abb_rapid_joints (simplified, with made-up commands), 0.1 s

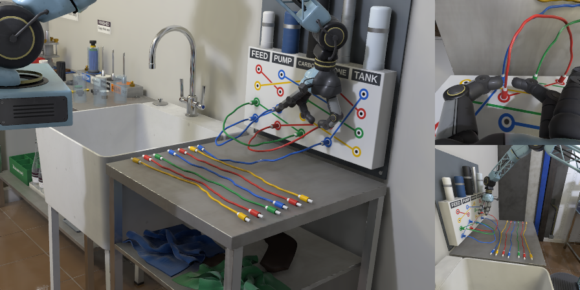R joints -3 55 -9 73 22 51 -124, 902 15 1004, 7 17 -98, -32 94 14, 16, tips 0 -21 158, 30 125 157, 0 18 160, -30 124 157. Torso joints 632. Base. Camera -33 -1335 1436, 40 87 -30, 91 -40 5
MoveAbsJ [-2.9,55.0,-8.9,73.1,22.4,50.9,-124.5], v10, fine, tool0;
g_MoveTo 15.6;
Set_thumb [0.0,-20.7,157.7];
Set_index [30.3,124.7,157.1];
Set_middle [0.0,18.2,160.0];
Set_ring [-30.3,124.4,156.7];
Set_torso [632.1];
Set_base [0.0,0.0,0.0];

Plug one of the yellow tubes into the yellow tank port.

MoveAbsJ [-3.6,49.4,-10.4,81.2,22.5,49.3,-126.5], v400, fine, tool0;
g_MoveTo 15.5;
Set_thumb [0.0,-21.4,158.5];
Set_index [30.3,124.8,157.0];
Set_middle [0.0,17.8,160.0];
Set_ring [-30.3,125.3,156.6];
